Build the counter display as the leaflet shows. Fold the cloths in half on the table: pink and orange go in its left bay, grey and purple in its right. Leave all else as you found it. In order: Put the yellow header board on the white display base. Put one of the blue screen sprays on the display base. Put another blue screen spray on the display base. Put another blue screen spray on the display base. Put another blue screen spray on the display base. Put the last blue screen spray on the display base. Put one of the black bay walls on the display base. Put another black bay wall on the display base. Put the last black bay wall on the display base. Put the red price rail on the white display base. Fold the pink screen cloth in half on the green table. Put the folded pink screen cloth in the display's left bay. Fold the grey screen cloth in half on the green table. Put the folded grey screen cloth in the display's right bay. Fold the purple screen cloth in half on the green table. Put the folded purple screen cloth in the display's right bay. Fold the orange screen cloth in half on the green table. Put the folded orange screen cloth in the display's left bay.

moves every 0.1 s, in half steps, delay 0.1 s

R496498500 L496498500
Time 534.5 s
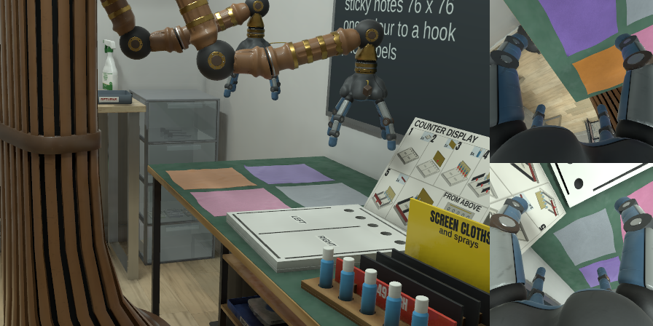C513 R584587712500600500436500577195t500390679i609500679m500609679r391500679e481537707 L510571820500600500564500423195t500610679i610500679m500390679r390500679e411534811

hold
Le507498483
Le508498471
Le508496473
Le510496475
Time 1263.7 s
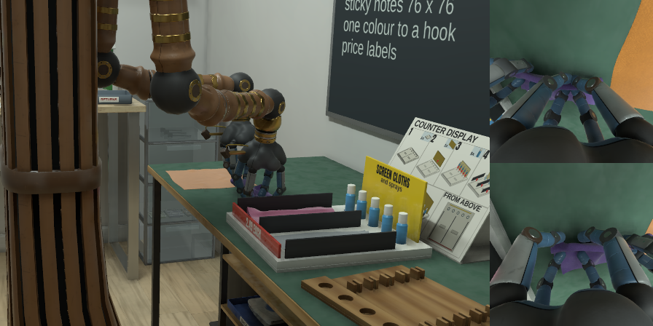C513 R514632706493598519542485590040t500471679i530500679m500531679r470500679e465545605 L503628735506598484409512540001t500509681i512502681m500488682r488495683e404545705

R500500494t500505500i495500500m500495500r505500500
R502498494t500505500i495500500m500495500r506500500
Rt500505500i495500500m500495500r506500500
R500500496t500505500i495500500m500495500r506500500
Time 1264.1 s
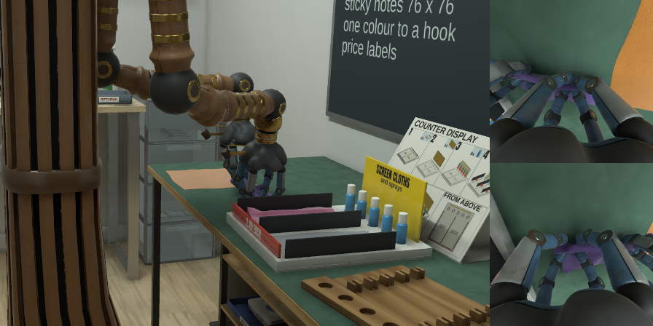C513 R515632705493598519542485590028t500477679i524500679m500525679r476500679e465545605 L503628735506598484409512540001t500509681i512502681m500488682r488495683e404545705

R500500494t500505500i495500500m500495500r506500500
R502500494t500505500i495500500m500495500r506500500
R502500494t500506500i494500500m500495500r506500500
R500500494t500506500i494500500m500495500r507500499
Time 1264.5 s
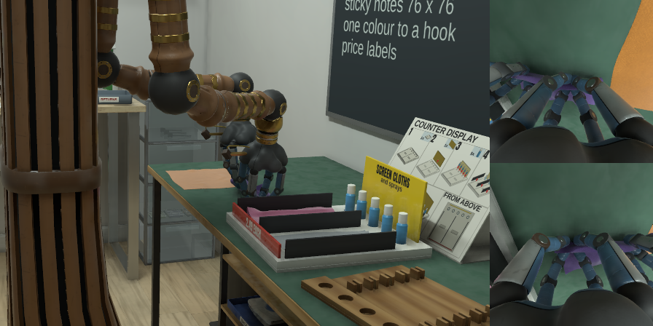C513 R515632704493598519542485590016t500483679i519500679m500520679r483500680e465545604 L503628735506598484409512540001t500509681i512502681m500488682r488495683e404545705

R500498494t500506500i494500500m500494500r507500499
Rt500506499i494500499m500494499r507500499
Rt500507499i494500499m500494499r507499499
Rt500508498i493500499m500494499r503499498
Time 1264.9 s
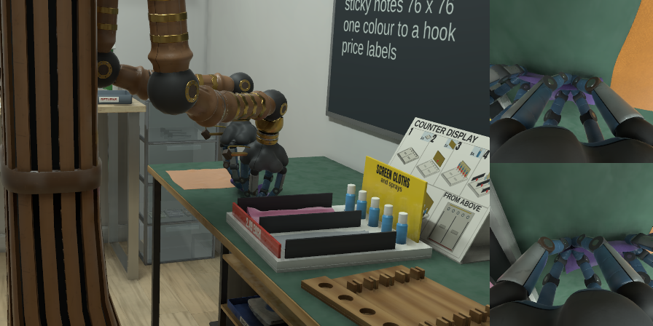C513 R515632704493598519542485590006t500488680i513500680m500514679r487501681e464545604 L503628735506598484409512540001t500509681i512502681m500488682r488495683e404545705

Rt500509499i493500499m501493499
Rt500503498i491500501m501492499
Ri489501499m501490500
Rt500510496i486501494m501488496r510497495
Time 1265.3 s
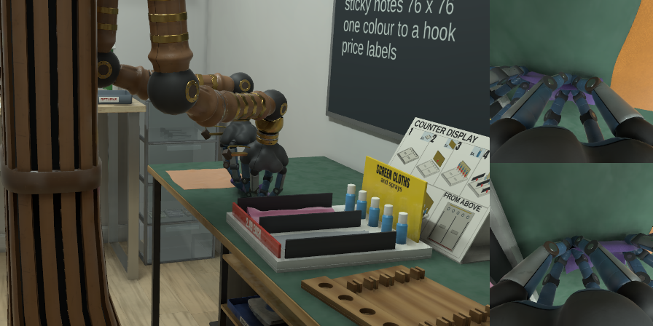C513 R515632704493598519542485590003t500490682i513499685m499513682r485502681e464545604 L503628735506598484409512540001t500509681i512502681m500488682r488495683e404545705

Rt500519492i476501483m501479486r521498488
Rt500526486i466502474m502470476r531499480
Rt500528484i462501473m502466473r534497477
Rm503465474
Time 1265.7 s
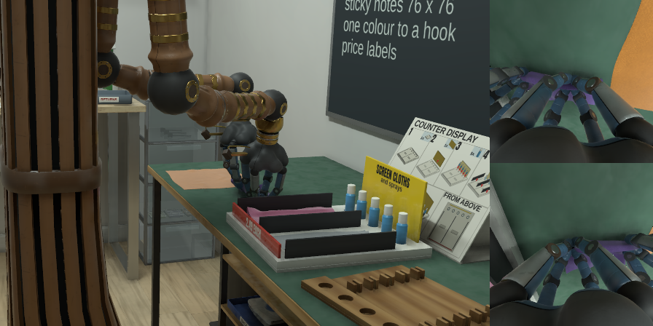C513 R515632704493598519542485590000t500494681i511501682m497513682r486505680e464545604 L503628735506598484409512540001t500509681i512502681m500488682r488495683e404545705

Rm503465475
hold
hold
Rr534494477
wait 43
R500496498
R500490498 L500496498
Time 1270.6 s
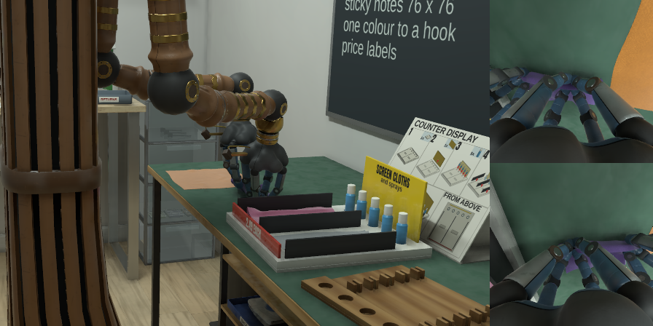C513 R515632704493598519542485590000t500495681i511502683m497514682r486506680e464545604 L503628735506598484409512540001t500509681i512502681m500488682r488495683e404545705

R500484498 L502492500
R502480498 L502490500502500500500
R504476500 L502486500
R504470500498500498500 L504484500502500502500
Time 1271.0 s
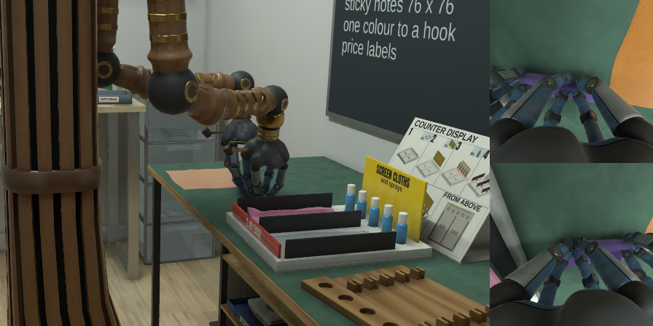C513 R516629704493598519542485590000t500495681i511502683m497514682r486506680e464545604 L504626735506599484409512540001t500509681i512502681m500488682r488495683e404545705

R506466500 L508480501504500502500
R506466502498500500500 L508476501
R504478502 L504484500
L500494498
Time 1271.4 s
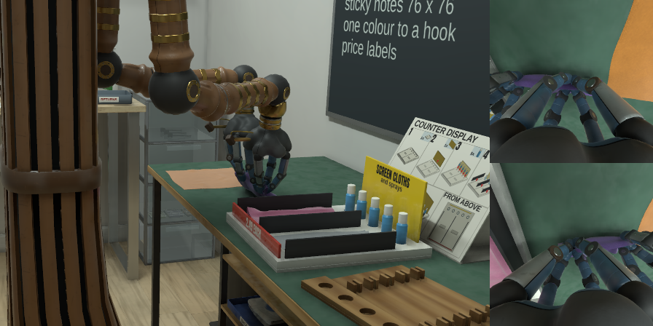C513 R517622704494598518542486590000t500495681i511502683m497514682r486506680e465545604 L505622736505599486409511540001t500509681i512502681m500488682r488495683e405545706

R498498498 L498498498
hold
hold
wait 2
R504482500498500500500 L504484500502500500500
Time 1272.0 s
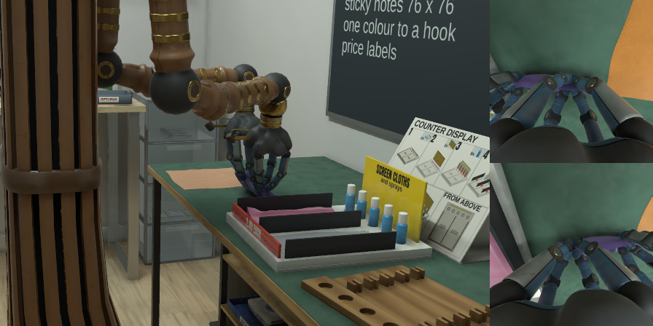C513 R517622704493598518542486590000t500495681i511502683m497514682r486506680e465545604 L505622736505599486409511540001t500509681i512502681m500488682r488495683e405545706

R508466503 L510468501504500502500
R510462503496500498500 L512462501504500502500
R510464503 L512462503504500500500
R508462505496500500500 L508460503504500502500
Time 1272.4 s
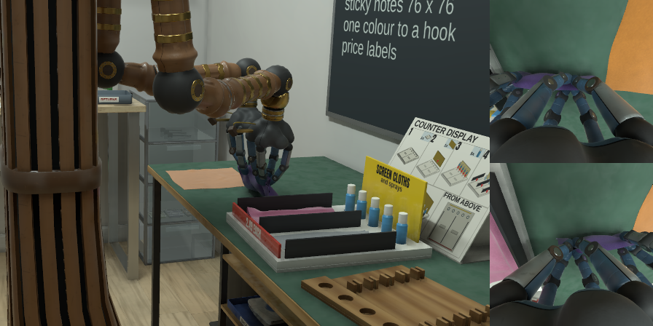C513 R519616705494599516542488590000t500495681i511502683m497514682r486506680e467545605 L507616736505599488409509541001t500509681i512502681m500488682r488495683e407545706

R506460502496500500500 L506460500504500502500
R506460500 L504460500504500502500
R504460500498500498500 L504460500504500502500
R504464500 L504464498
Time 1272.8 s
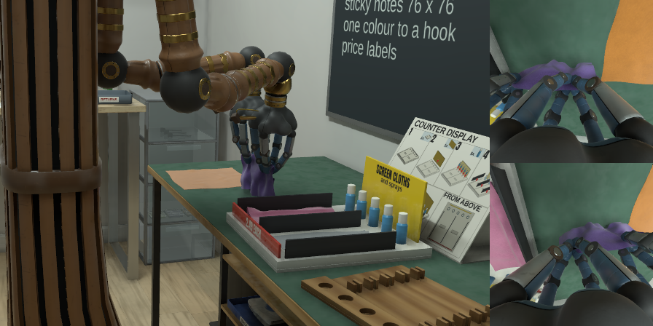C513 R521608706495599514542489590000t500495681i511502683m497514682r486506680e470544607 L509608737503600491409507541001t500509681i512502681m500488682r488495683e409545707

R502470500496500500500 L504470498502500500500
R500474500 L502474498
R498478500 L500478500
R500484500 L498484498502500502500
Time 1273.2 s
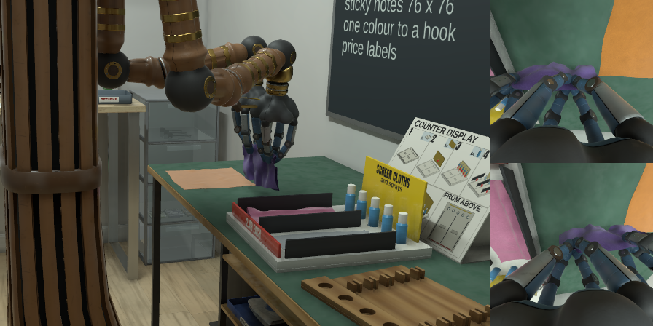C513 R522601706496599512542491590000t500495681i511502683m497514682r486506680e473544608 L510601737503600493409506541001t500509681i512502681m500488682r488495683e410546707

R500488498 L498488498
R498492498 L500492498
hold
hold
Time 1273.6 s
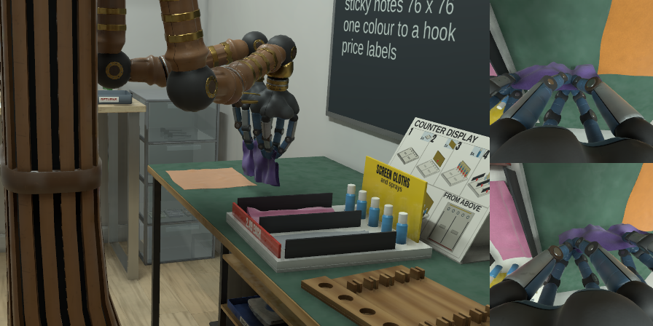C513 R522598706496599512542491590000t500495681i511502683m497514682r486506680e474544608 L510598737502600494409505541001t500509681i512502681m500488682r488495683e411546708

hold
hold
hold
hold
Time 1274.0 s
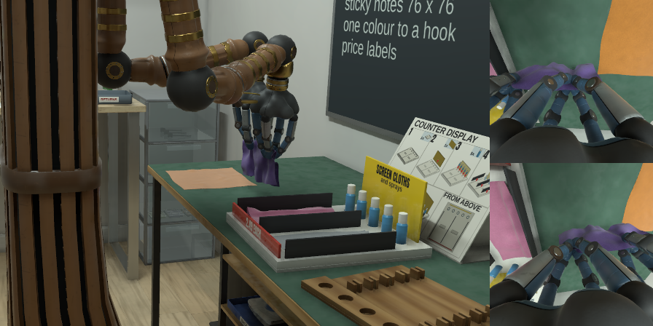C513 R522598706496599512542491590000t500495681i511502683m497514682r486506680e474544608 L510598737502600494409505541001t500509681i512502681m500488682r488495683e411546708

hold
hold
hold
hold
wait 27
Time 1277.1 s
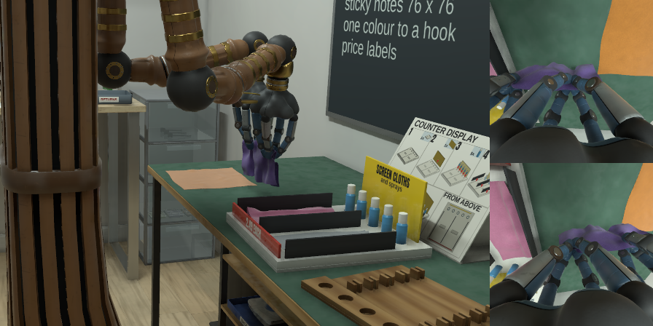C513 R522598706496599512542491590000t500495681i511502683m497514682r486506680e474544608 L510598737502600494409505541001t500509681i512502681m500488682r488495683e411546708

hold
hold
hold
hold
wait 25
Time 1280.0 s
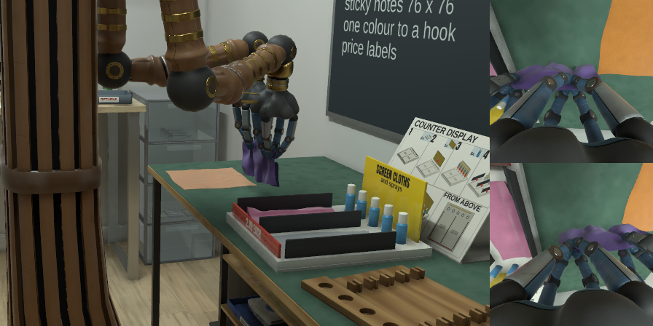C513 R522598706496599512542491590000t500495681i511502683m497514682r486506680e474544608 L510598737502600494409505541001t500509681i512502681m500488682r488495683e411546708

hold
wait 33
R498498496496502498500 L498498498498502498500
R496498496494504498500 L500496498494506498500
R494496494496508498500 L502496498496508498500
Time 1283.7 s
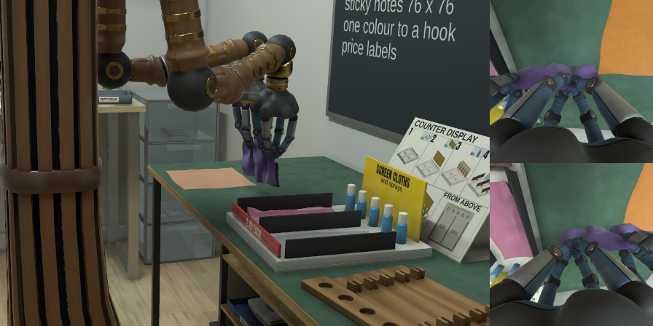C513 R522598706497599510543492590000t500495681i511502683m497514682r486506680e474544608 L510598737503600492409506542001t500509681i512502681m500488682r488495683e411546708

R495496492498510500500 L506496496500510500500
R493496489500512500500 L509494493500512500500
R491496487500516500500 L511494491500516500500
R489494483500518500500 L513494491500518500500
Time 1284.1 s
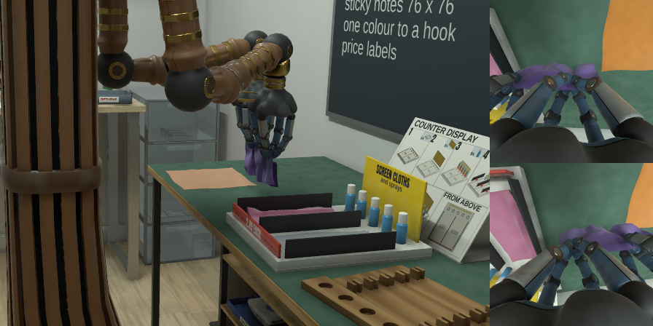C513 R521597704498600509550493586000t500495681i511502683m498514682r486506680e473544608 L512598737502600491413507550001t500509681i512502681m500488682r488495683e413546708

R489494483500520500500 L513494489500520500500
R491494483500522500500 L513494487500520500500
R489494483500522500500 L513494487500520500500
R489494483500522500500 L515492487500522500500
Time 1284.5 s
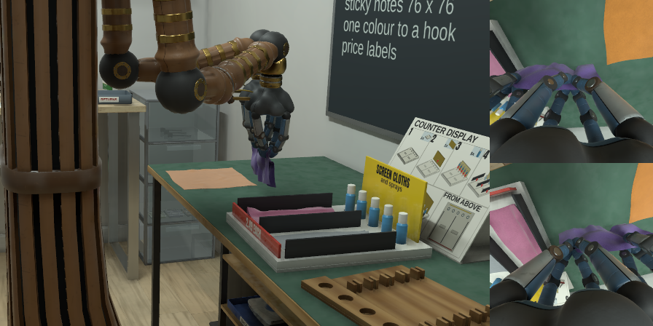C513 R519596701499600510563493577000t500495681i511502683m498514682r486506680e468545606 L515597734501600490422507562001t500509681i512502681m500488682r488495683e416546709

R489494483500520500500 L515492485500522500500
R489494483500520500500 L515494483500522500500
R489496485500522500500 L515494481500522498500
R489496485500522500500 L515494481500520498500
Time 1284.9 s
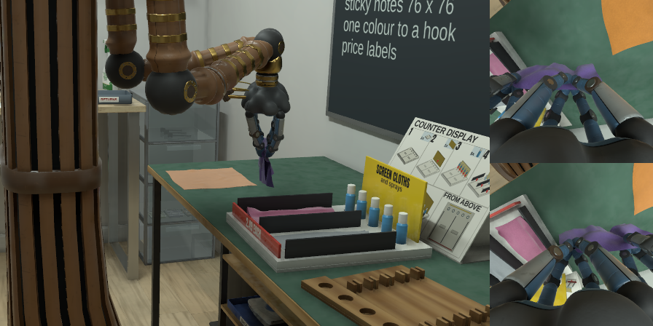C513 R517595698501600510575493566000t500495681i511502683m498514682r486505680e463545604 L519595731499600490434507575001t500509681i512502681m500488682r488495683e420545710

R489496483498520500500 L515496481500520500500
R491494483498520500500 L515496481500522500500
R491494485500522500500 L515494481500522500500
R491496485500522500500 L516494479500520500500
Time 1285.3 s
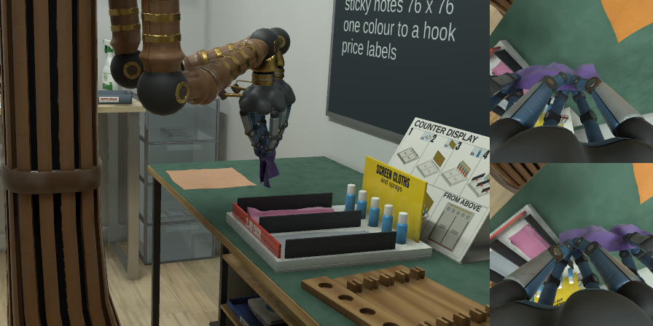C513 R515594695502600509585494553000t500495681i511502683m498514682r486505680e459545602 L522595727498600491448507585001t500509681i512502681m500488682r488495683e424545710

R491496483500522498500 L514494477500520500500
R491496483500522498500 L514494475500520500500
R489496485500520500500 L516494475500522500500
R491494485500520500500e480498498 L516496475500522500500
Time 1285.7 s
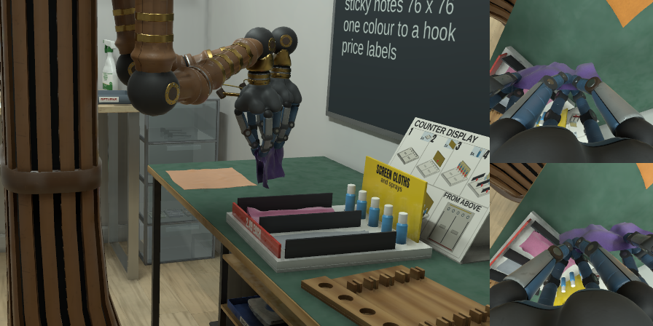C513 R513594692504600509592493537000t500495681i511502683m498514682r486505680e454545601 L526594722496600491462507592001t500509681i512502681m500488682r488495683e427545710

R493496483500522500500 L516496473500522500500
R495496484500522500500 L516496471500520498500
R495496484500520500500 L516494471500520498500
R495496484500522500500 L516494469500522500500
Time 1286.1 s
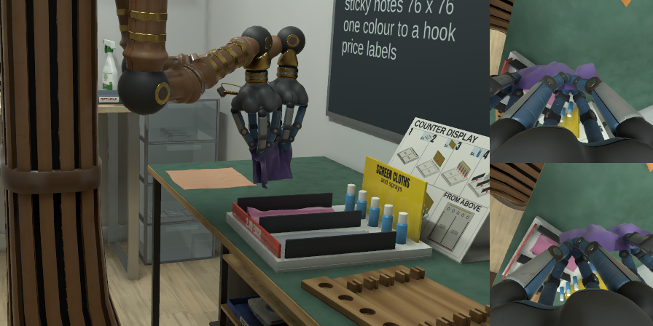C513 R512593688505600508597493522000t500495681i511502683m498514682r486505680e449545600 L530593717495600492477507597001t500509681i512502681m500488682r488495683e431544710

R495496484500522500500 L516496469500522500500
R495496484498520500500 L516496469500520500500
R497496482498520500500 L517494467500520500500
R497496482500522498500 L517496465500522500500
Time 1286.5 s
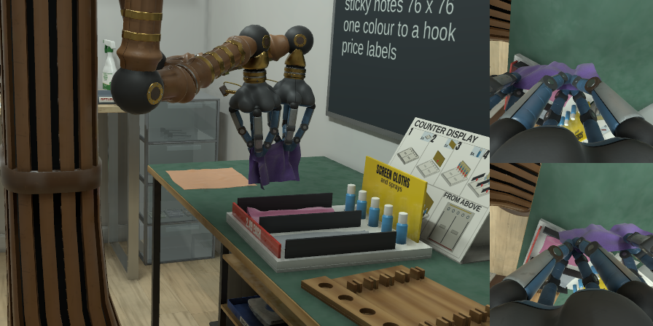C513 R511592685506600507600493506000t500495681i511502683m498514682r486505680e446545599 L533592710493600493494507600001t500509681i512502681m500488682r488495683e436543710

R497496484500522498500 L517496465500522498500
R499496484500522500500 L517494463498522498500
R499496482500522500500 L515496463498520500500
R501496482500520500500 L517496463500520500500
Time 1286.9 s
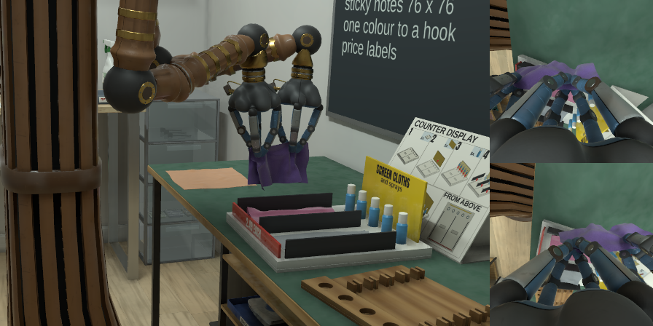C513 R511591681508600506599493488000t500495681i511502683m498514682r487505680e442544598 L537592702492600494511507599001t500509681i512502681m500488682r488495683e440543709

R502498480500520500500 L517496459500522500500
R504498478500522500500 L517496455500522500500
R506496474500522500500 L518496453500520498500
R508496469500520500500 L520496449500520498500
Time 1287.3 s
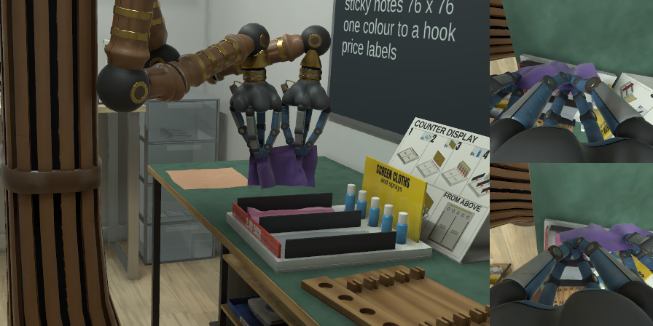C513 R512591677508600505596493473000t500495681i511502683m498514682r487505680e439544598 L541591693491600496527507596000t500509681i512502681m500488682r488495683e445541708

R511498463500518500500 L520496445498518500500
R513500457498514500500 L522498444498512500500
R518500451498510498500 L520500441500508500500
R518500451500506498500 L520500443500508498500
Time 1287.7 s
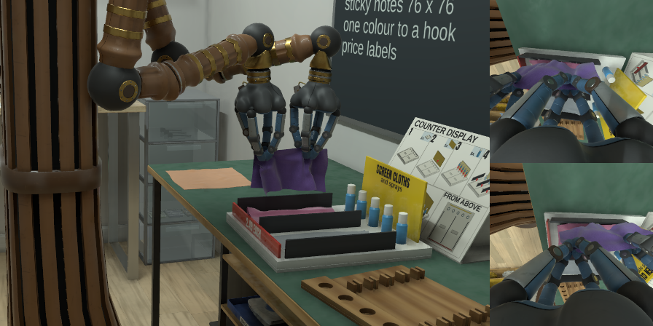C513 R515591668509600503592493461000t500495681i511502683m498514682r487505680e434543597 L546591680491599496538507592000t500509681i512502682m500488682r488495683e452539706

R516504449500504500500 L520502441498506498500
R518504447498504500500 L520504443498504498500
R518508447498504500500 L518506443500504500500
R518514449 L520512447
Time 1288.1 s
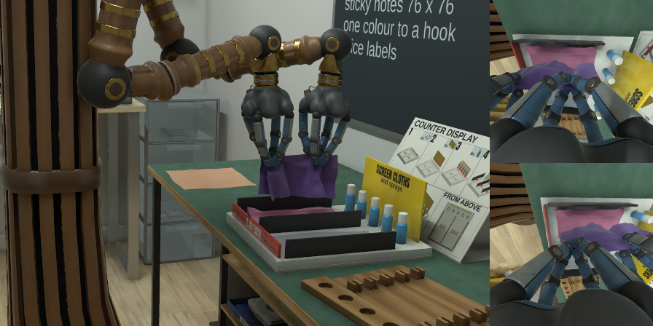C513 R520592656509600503590493458000t500495681i511502683m498514682r487505680e429542596 L551592668491600497542507590000t500509681i512502682m500488682r488495683e458536702

R518520451498502498500 L518520449498500498500
R518526453496502498500 L516526453494500498500
R516530453494500498500 L516528453492500495500
R518526451492500495500 L518524453490500495500
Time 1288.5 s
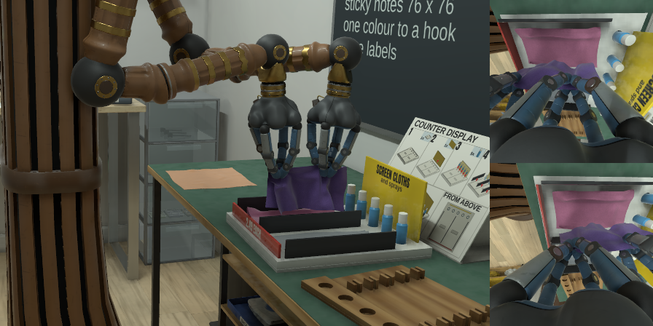C513 R524597645509600501590492457000t500495681i511502683m498514682r487505680e426541595 L555597656491599495543508590000t500509681i512502682m500488682r488495683e465533699

R518520449488500495500 L518520449488500495500
R518518449488500495500 L520518449488500493500
R518522451488500495500 L518520451488500493500
R515522457488500495500 L515520457488500495500
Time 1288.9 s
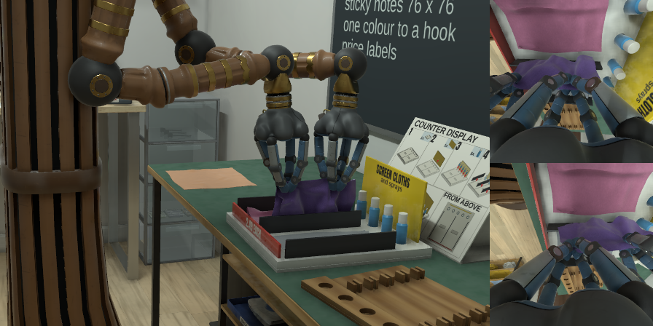C513 R528602633512599494590486458000t500495681i511502683m498514682r487505680e425541594 L560603644494599488543513589000t500509681i512502682m500489682r488495683e468531695

R513520463490500495500 L513520465488500495500
R508518471492500497500 L508518471490500495500
R506514476492502497500 L506514476492498495500
R505510482494500498500 L505510484
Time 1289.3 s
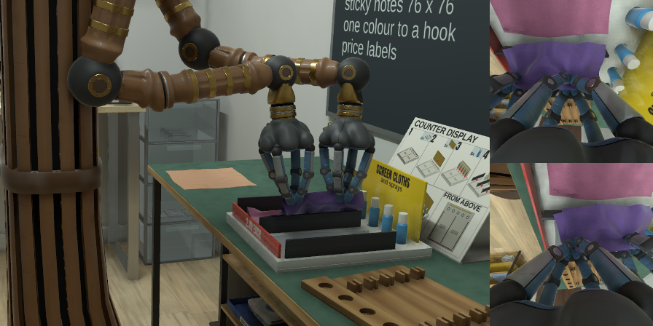C513 R532607625514598487589482459000t500495681i511502683m498514682r487505680e425541594 L563607636496598481544519588000t500509681i512502682m500489682r488495683e471529693

R503508488496500498500 L503506490496500498500
L500502494
hold
hold
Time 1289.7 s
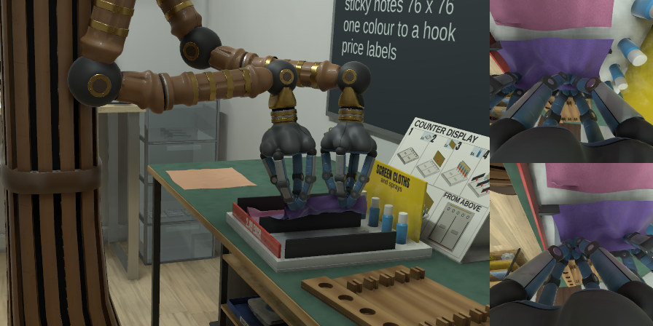C513 R533609622515598485589480459000t500495681i511502683m498514682r487505680e425541594 L564609633497598479544520588000t500509681i512502682m500489682r488495683e472528692

hold
hold
hold
R496498502 L496498504
R496498504
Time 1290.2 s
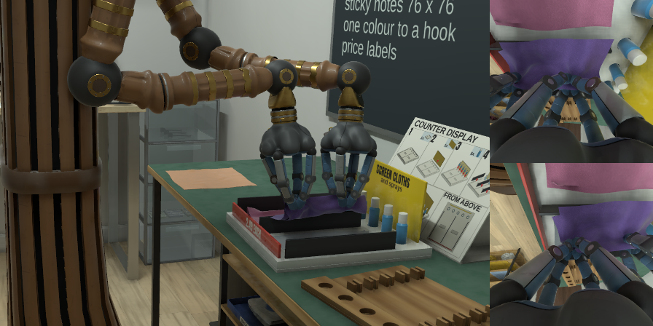C513 R532609622515598485589480459000t500495681i511502683m498514682r487505680e425541594 L564609634497598479544520588000t500509681i512502682m500489682r488495683e472529692

hold
hold
hold
R498500498 L498500498498500498500
R500502494498500498500 L500502494496500498500
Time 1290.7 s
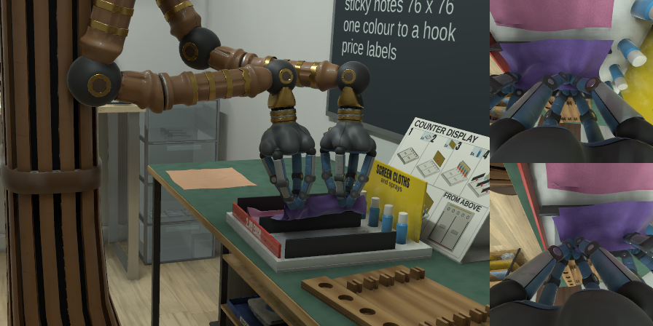C513 R532609623515598485589480459000t500495681i511502683m498514682r487505680e425541594 L564609634497598479544520588000t500509681i512502682m500489682r488495683e471529692

R501504490496500498500 L501504492496500500500
R501506488494500498500 L503504488496500498500
R503508486494500498500 L503506484494500498500
R503510482492500497500 L503510482492500497500
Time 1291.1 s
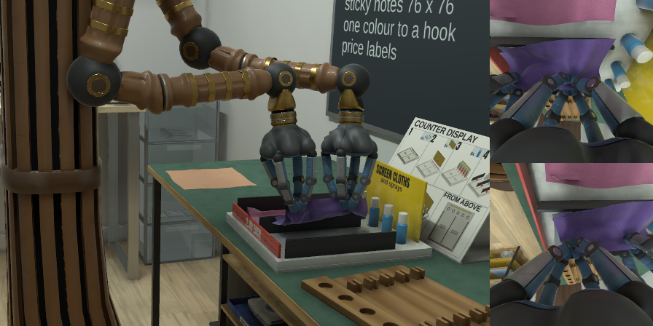C513 R533610620516597482589477460000t500495681i511502683m498514682r487505680e425541593 L565610631498597476544522587000t500509681i512502682m500489682r488495683e472528692

R506512478490500495500 L506512478490500495500
R506514474490500495500 L504514476490500495500
R506516474492500497500 L504516476490500495500
R506516474492500497500 L506514474490500495500
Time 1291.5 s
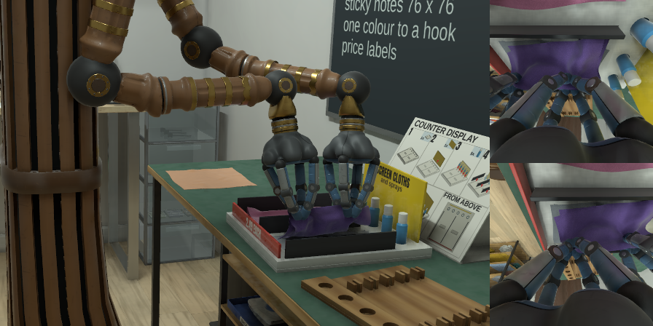C513 R535614614519595475588473462000t500495681i511502683m498513682r487505680e425541593 L566614625501595469545528585000t500509681i512502682m500489682r488495683e473528690

R506514474490500495500 L508514475492500495500
R506516476492500495500 L508514477492500497500
R503518484494500498500 L503518484494500498500
R501520492 L498520494
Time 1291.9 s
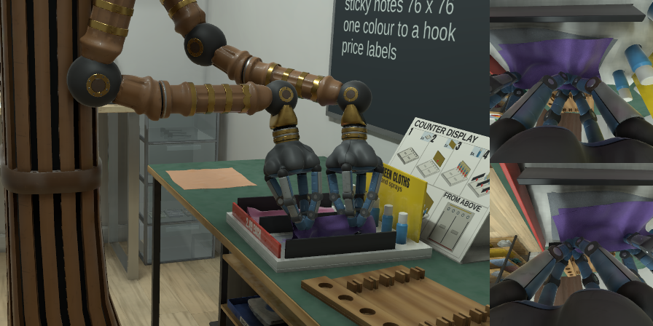C513 R537617609521593470588469463000t500495681i511502683m498513682r487505680e425541593 L568617620502593464545531584000t500509681i512502682m500489682r488495683e475526688

R498518498 L498518500498498498500
R498514502 L498514502
R498512502 L496510502
R498508502 L498506500
